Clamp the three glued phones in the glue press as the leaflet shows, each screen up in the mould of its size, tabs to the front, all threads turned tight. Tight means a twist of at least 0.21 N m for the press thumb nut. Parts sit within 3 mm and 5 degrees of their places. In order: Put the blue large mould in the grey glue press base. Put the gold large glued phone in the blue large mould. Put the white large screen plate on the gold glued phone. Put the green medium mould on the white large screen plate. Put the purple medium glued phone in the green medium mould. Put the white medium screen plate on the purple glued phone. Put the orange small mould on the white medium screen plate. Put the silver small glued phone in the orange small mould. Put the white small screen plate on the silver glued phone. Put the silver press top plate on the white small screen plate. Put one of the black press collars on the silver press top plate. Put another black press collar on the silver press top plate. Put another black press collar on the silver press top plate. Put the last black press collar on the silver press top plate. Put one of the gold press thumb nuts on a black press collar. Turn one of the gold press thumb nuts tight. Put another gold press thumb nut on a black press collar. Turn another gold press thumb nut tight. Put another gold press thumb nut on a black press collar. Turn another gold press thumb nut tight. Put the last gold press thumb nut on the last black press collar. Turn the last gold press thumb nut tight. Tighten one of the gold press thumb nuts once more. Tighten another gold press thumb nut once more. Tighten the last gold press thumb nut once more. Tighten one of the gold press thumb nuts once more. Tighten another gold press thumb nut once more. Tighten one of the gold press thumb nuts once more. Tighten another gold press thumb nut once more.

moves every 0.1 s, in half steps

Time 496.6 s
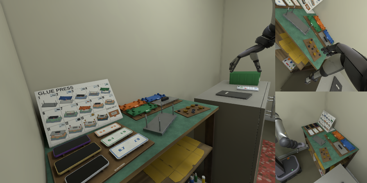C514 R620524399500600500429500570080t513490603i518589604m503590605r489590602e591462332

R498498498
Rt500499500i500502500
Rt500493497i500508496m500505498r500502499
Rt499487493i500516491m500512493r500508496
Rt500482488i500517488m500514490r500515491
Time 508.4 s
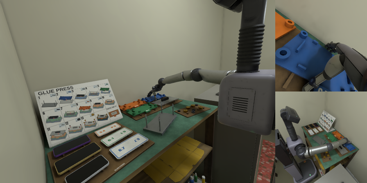C514 R519590528480598495452495588080t513473593i518605594m503606595r489606592e593533460

hold
Rt500500501
hold
R500498498
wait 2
Rt500506504i500490507m500491506r500492506
Rt500512507i500487509m500488508r500488508
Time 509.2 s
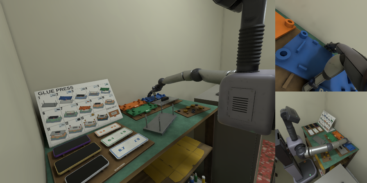C514 R519590528480598495452495588080t512474595i518604595m503604596r489605593e593533460

Ri500487508m500488508r500488508
Rt500502502i500496502m500500499r500498501
Rt500508503i500492502m500499498r500497501
Rt500520507i499486504m500496499r500495502
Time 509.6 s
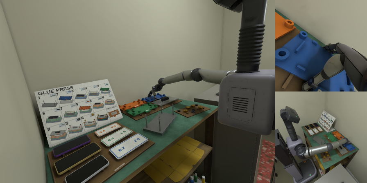C514 R519590528480598495452494588080t513477597i518596600m503598600r489600597e594533460

Rt500529509i499481505m500492502
Rm500492502
Rt500529508i499479506m500490503r501494502
Rt499529507r501493502
hold
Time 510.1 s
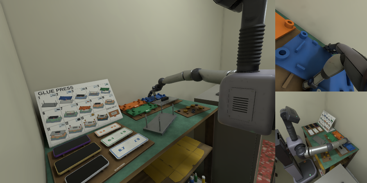C514 R519589528480598495452494588080t514480598i518596601m503597601r489599597e594533460

Rr501495502
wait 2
R500490498
R500478498t497528507i500478506m501489503
R500460498
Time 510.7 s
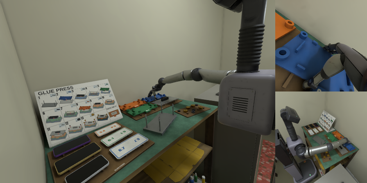C514 R519589528480598495452495588080t513481598i518595601m503597601r489599597e594533460

R498444498
R501434496
R500436498
R500454498
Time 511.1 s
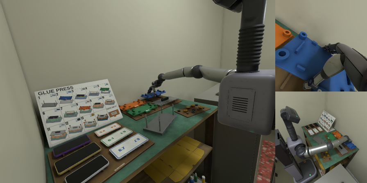C514 R519579528480598495452495588080t512480598i518595601m503596602r490599597e595527460

hold
hold
hold
Rt500528507i499479505m500490502r500494502
R499496494
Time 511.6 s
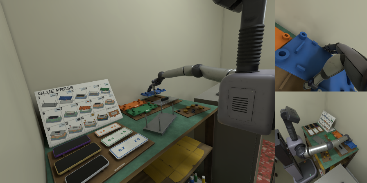C514 R519576528480598495452495588080t512480598i518595601m503596602r490599597e594526459

R498492475502498498500
R497486451502496500500
R497478418502492500500e551436501
R495472393500490500500
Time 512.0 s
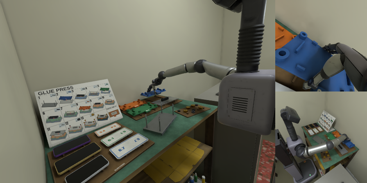C514 R518574519480598495449494586080t513480598i518595601m503596602r489599597e599520460

R494470377500488500500
R494468369500488500500
R496470367498490500500
R494470367498490500500
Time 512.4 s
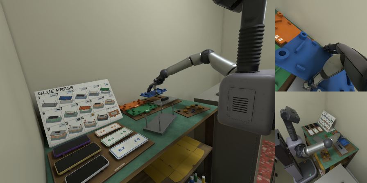C514 R517569497480598494444493582080t513480598i518595601m503596602r489599597e606505455

R494470369498488500500e515438464
R492468366500488500500e513444464
R494468369500488500500
R494468369500488500500
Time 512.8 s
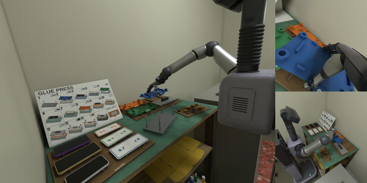C514 R516564474480598493438493578080t513480598i518595601m503596602r489599597e608494449

R494474369500488500500
R492480366500488500500
R492490366500488500500e488466457
R492498366500488500500
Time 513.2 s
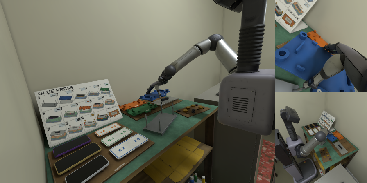C514 R515561450480598491433493574080t513480598i518595601m503596602r489599597e607486440

R494506369500488500500
R494512369498490500500
R493516373498490500500
R493516381500490500500e462488463
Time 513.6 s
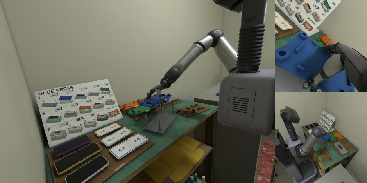C514 R514563427481598490428493569080t513480598i518595601m503596602r489599597e602481432

R495514404500490500500
R497510430
R499506459
R499502482500498500500
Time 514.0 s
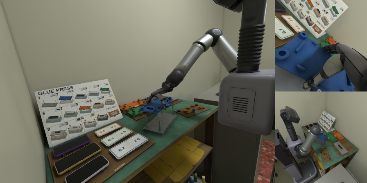C514 R513565416481598489426493567080t513480598i518595601m503596602r489599597e597481427

hold
hold
Rt498528507i499480505m501490501r501494502
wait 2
R502500498
R505500495
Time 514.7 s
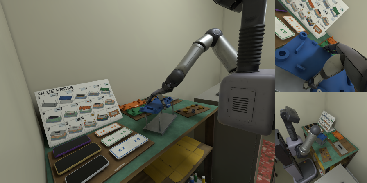C514 R513565415481598489425493566080t513480598i518595601m503596601r490599597e597481427

R508502491
R508502489
R508504489
R508504489
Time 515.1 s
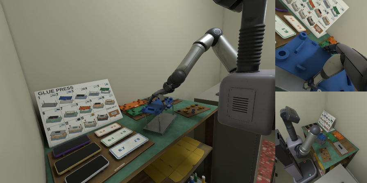C514 R515566414481598489425493566080t513480598i518595601m503596601r490599597e597480427

R508504489
R508504487
R508504489
R508506491
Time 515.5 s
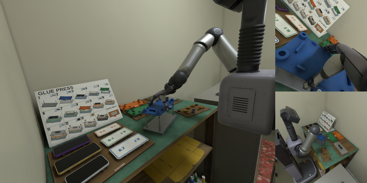C514 R516567412481598489425493566080t513480598i518595601m503596601r490599597e597480426

R505510495
R503512496500498500500
R500512498
R500512498
